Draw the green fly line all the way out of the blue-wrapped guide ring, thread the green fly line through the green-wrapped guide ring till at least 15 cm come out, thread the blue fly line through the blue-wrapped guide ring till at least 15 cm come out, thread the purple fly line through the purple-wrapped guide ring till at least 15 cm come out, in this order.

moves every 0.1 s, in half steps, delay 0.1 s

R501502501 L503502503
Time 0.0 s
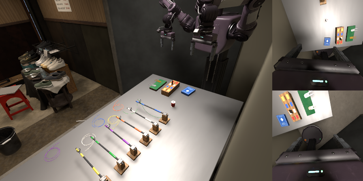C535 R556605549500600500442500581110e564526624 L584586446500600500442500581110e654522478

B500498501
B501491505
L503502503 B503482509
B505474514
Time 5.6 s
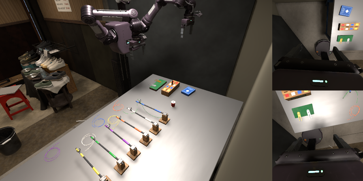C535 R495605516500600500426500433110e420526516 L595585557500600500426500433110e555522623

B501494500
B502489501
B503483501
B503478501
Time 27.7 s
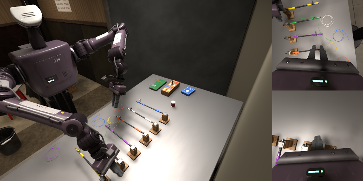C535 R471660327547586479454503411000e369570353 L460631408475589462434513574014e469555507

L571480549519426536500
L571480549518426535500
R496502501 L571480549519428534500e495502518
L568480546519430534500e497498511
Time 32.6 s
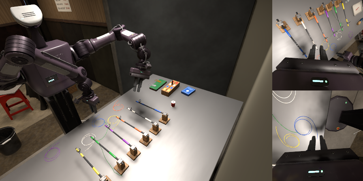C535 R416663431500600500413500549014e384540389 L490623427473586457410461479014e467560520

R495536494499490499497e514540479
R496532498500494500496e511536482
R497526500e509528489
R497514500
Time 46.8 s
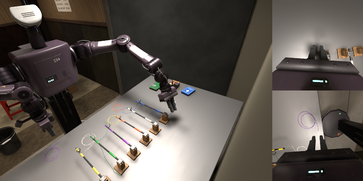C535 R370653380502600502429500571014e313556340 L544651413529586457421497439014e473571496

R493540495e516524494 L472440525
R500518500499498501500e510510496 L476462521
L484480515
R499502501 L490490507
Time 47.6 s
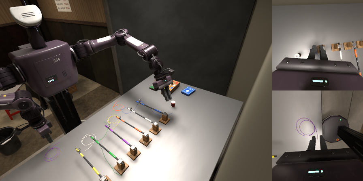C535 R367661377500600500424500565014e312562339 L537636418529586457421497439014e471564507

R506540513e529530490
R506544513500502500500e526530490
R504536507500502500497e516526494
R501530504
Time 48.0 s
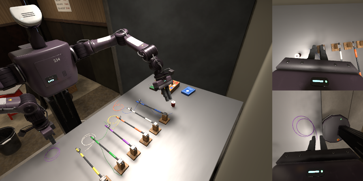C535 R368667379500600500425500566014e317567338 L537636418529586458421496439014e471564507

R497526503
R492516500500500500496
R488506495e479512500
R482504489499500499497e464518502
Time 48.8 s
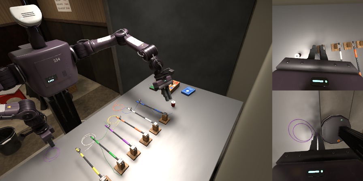C535 R365672378500600500425500566004e311573338 L537636418529586457421496439014e471564507

R499504499
hold
hold
R497504500500500500497
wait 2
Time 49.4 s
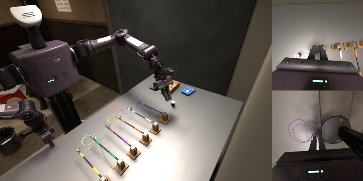C535 R365672378500600500425500566007e311574338 L537636418529586457421496439014e471564507

hold
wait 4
R497502500
R497496500
R499482501501502499500
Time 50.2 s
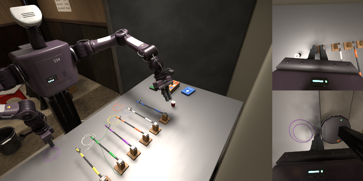C535 R365672378500600500425500566001e311574338 L537636418529586457421496439014e471564507

R500462503503506497500
R507434502509514495500
R517410501516520494500
R530398500522526494500
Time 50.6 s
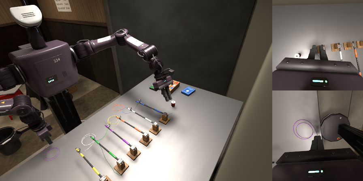C535 R366663378502600503429499570001e305571339 L537636418529586457421496439014e471564507

R538392501524530494500e472470514
R545390500527530494500e484468512
R547390501527530494500
R545390500527532494500
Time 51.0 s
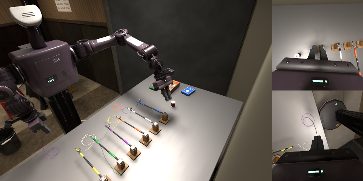C535 R374640377509598519445489583001e297566342 L537636418529586457421496439014e471564507

R545390500529532493500
R545390500529532493500
R547388498527532494500
R548388497526532493500e510474502
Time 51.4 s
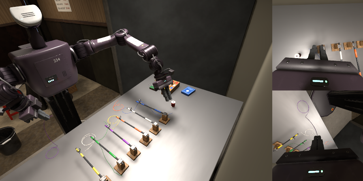C535 R382618377519592534463475589001e295563344 L537636418529586458421496439014e471564507

R547388498527532492500e511476503
R547388498527530492500e514478501
R544394498526528493500
R536412498522524494500
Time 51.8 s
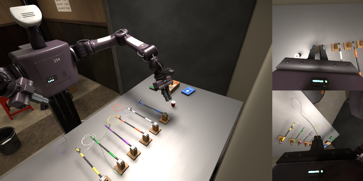C535 R394590376535581546485456589001e297558344 L537636418529586458421496439014e471564507

R527436497516520497500
R513466499509510498500
hold
hold
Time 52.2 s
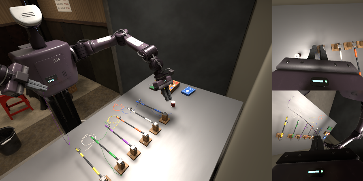C535 R401575376544575550496446584001e299556344 L537636418529586457421496439014e471564507

R499502501
hold
R499502501
hold
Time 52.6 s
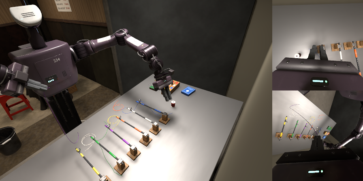C535 R401575376544574550496446584001e299556344 L537636418529586457421496439014e471564507

hold
hold
hold
hold
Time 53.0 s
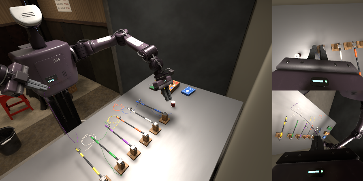C535 R401575376544574550495446584001e299556344 L537636418529586457421496439014e471564507

hold
hold
hold
hold
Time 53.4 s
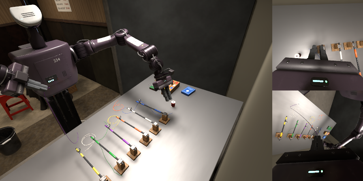C535 R401575376544574550495446584001e299556344 L537636418529586457421496439014e471564507

hold
hold
hold
R517502519501506501500 L481502493500500506500
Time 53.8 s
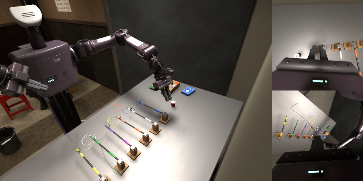C535 R401575376544574550495446584001e299556344 L537636418529586457421496439014e471564507

R539502540503510506500 L460502485499500511500
R562502560504514510500 L440504478501502516500e501494486
R578502575504518510500 L428506474499502520500e501492483
R586502584504520510500e593460502 L417506467497502524500e502494482
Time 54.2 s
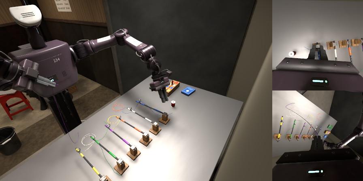C535 R409575383544575548504445583001e307553343 L529637415522588457421491439014e471564506

R588504585505520512500e603458510 L410506465500502527500
R586514581505522512500e608466516 L407504465500502527500
R580532574507524510500e602480518 L407504463497500527500
R558568550507522507500e570508507 L407506463499502528500
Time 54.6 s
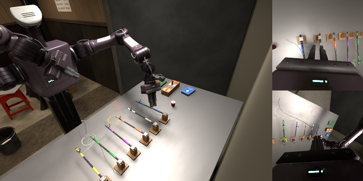C535 R426576399544578545519443580001e329545345 L513638408507590457423477440014e472563503

R531602523505518503500 L407504463500502527500
R507620499504514502500 L406502461499502525500
R494624484503510500500 L404502462499502525500
R490626482503510500500 L408502464500502527500
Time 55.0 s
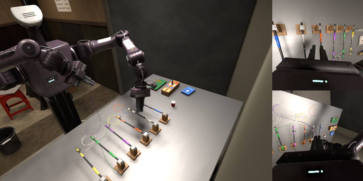C535 R438596408546579541535441573001e339551344 L491638399486588456430459441014e472566500

R492626485503512500500e497552484 L410504465499502528500e503510470
R494624487501510501500 L414508467499502528500
R494622487501510501500 L424510472499502525500
R495616486503510500500 L437516478498502518500
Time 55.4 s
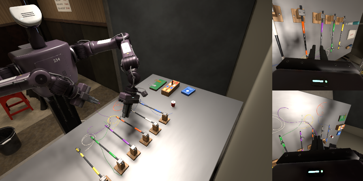C535 R437620405548578539540440570001e338563340 L473639392470584455438447442014e473569495

R501602483503510500500 L451522485498500510500
R507582481501506501500e511534501 L461532489500500506500
R514564479e517522504 L471536494498500504500
R518550478e517516504 L477534499
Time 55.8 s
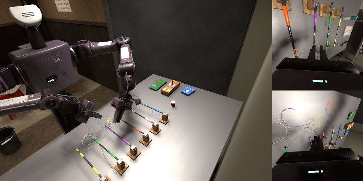C535 R437646401550578537546440565001e339574338 L460644387459580455445439443014e473574492

R518538481e514516501 L483528499500500503500
R512520489e510508499 L489516499
hold
L499500501
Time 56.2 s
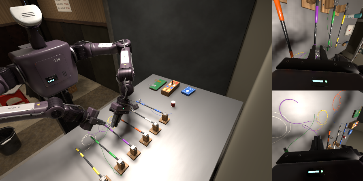C535 R441654397550578537546440565001e342578339 L457650386458579455446438443014e473577491

hold
hold
hold
R503500497504504502500 L488502505
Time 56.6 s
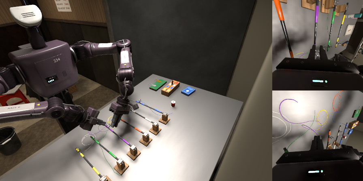C535 R441654397550578537546440565001e342578339 L456650386458579455446438443014e473577491

R506498495505510503500 L478502512
R507496493507510505500 L475504511
R510496493507508505500 L477504510
R509496492503506503500 L481506506
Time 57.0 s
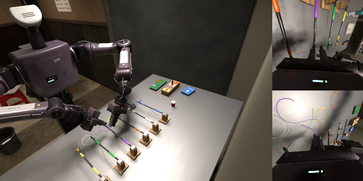C535 R443653396550578538550438560001e342578339 L453650388458579455446438443014e473578493

R509498492 L486508502
R509498492 L487510501e502496493
R506498495 L489512499
R503498497
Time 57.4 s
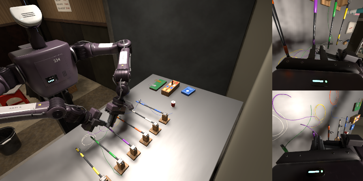C535 R445653394550578537553438558001e344578339 L450652388458579455446438443014e473578493

L496502501
R497500500
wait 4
R497502503
hold
hold
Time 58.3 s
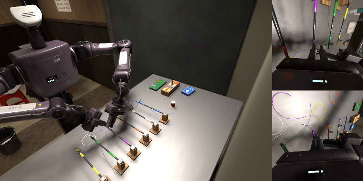C535 R446652393550578537553438558001e344578339 L449653388458579455446438443014e473578493

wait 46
L496502504
L496502504500500500497
hold
hold
hold
hold
L497502505501500499497
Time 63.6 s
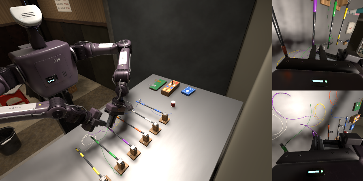C535 R446652393550578537553438558001e344578339 L449652388458578454446438443011e473578493

hold
L497504506501500501497
hold
hold
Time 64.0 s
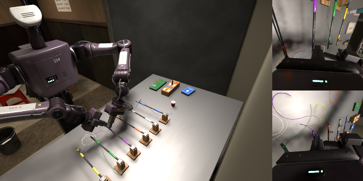C535 R446652393550578537553438558001e344578339 L449652388458578454446438443000e473578493

R497500503500500500513
hold
hold
hold
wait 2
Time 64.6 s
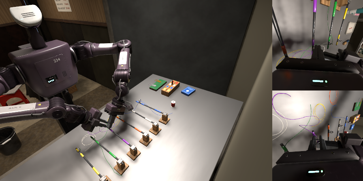C535 R446652393550578537553438558011e344578339 L449652388458578454446438443000e473578493

R497498500 L498502504500502497500
R487486498 L513498494500502492500
R475472496499500501500 L532492479501502486500
R466462504493502517500 L549488464500502479500
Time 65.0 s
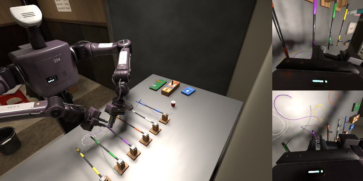C535 R444650393550578537553439558013e343577339 L452652387461580455444440443000e473578492

R458456511486502532500 L560494456500502470500
R449450497483500534500 L578498452499500457500e488464438
R438444475484500530540 L592500447500500449500
R430444450489496521540e466446501 L596500443500500446500
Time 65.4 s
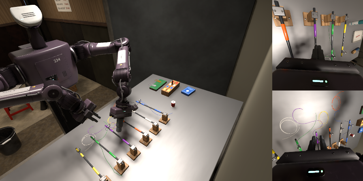C535 R434639392533590528564457563013e345567341 L467651377482588455429457444000e472572482

R429450430495492510540e439462495 L594500440500500446500
R429452421497492505540e427474493 L592502441500500446500
R432454424498492504540e431480498 L586508447500500449500
R447462441498492504540 L566524460500498467500
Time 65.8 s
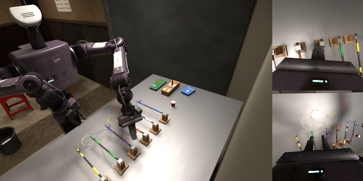C535 R421629379525593526564464567027e332558340 L486651365513589456418484444000e467568467

R463474458497496503540 L543542473498498486500
R481486479499498501536 L526550484
R493496495 L516544491499500499514
L507526496
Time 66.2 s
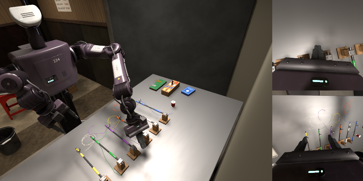C535 R412622369523594526562465570080e322557340 L497659357527586456417497444000e463573458

hold
hold
hold
hold
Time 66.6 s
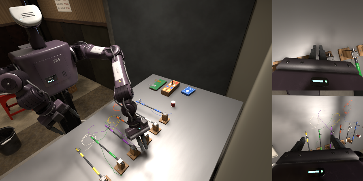C535 R412623369523594526562465570089e322556340 L497661356527586456417497444014e462576456

hold
hold
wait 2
R501502504 L500502506
L501502507
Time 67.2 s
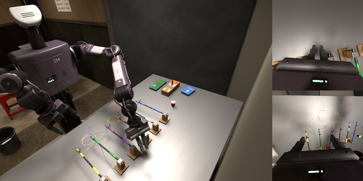C535 R412623369523594526562465570089e322556340 L497661356527586456417497444014e462576456

hold
R500500503
hold
L497496503
L496476504
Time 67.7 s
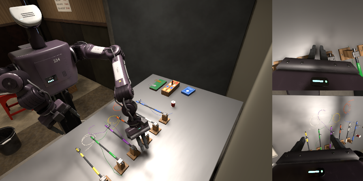C535 R413623369523594526562466570089e323556340 L498661357527586456417497444014e463576457

L492450510
L485424519500500503500e506450519
L476410533501498507540e508440530
L459416553505496520540e512448543
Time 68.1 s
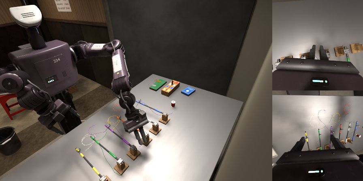C535 R413623369523594526562465570089e322557340 L496651359526586456417496444014e464569460

L442430571510492534540e512460546
L435440580511492542540e513470553
L435444583511492542540e513478556
L433444584511492542540e510482553
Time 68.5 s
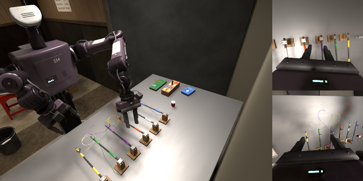C535 R413623369523594526562465570089e322557340 L485634372509592461422482440041e467559473

L435446580511492542535e507486550
L444454566510492534500
L456466550507494526500
L476484527503498516500
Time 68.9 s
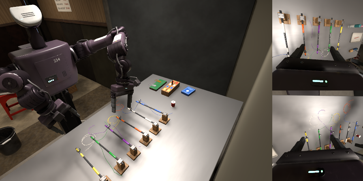C535 R413622369523594526562466570089e323556340 L472622389485593467434466433090e470556486

L492498510
L497502503
hold
hold
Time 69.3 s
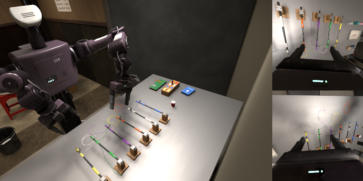C535 R413623369523594526562466570089e323556340 L469620392479592468437462432090e470557488

hold
hold
hold
hold
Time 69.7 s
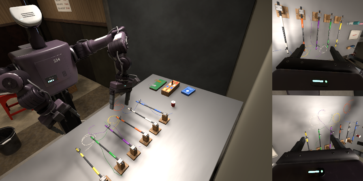C535 R413622369523594526562466570089e323556340 L469620392479592468437462432090e470557488

hold
hold
hold
hold
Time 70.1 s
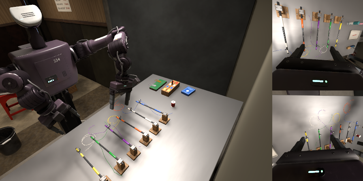C535 R413623369523594526562466570089e323556340 L469620392479592468437462432090e470557488

hold
hold
hold
hold
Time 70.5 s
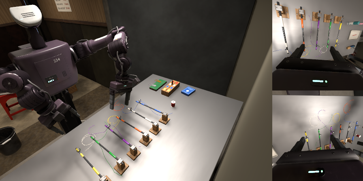C535 R413623369523594526562466570089e323556340 L469620392479592468437462432090e470557488

done
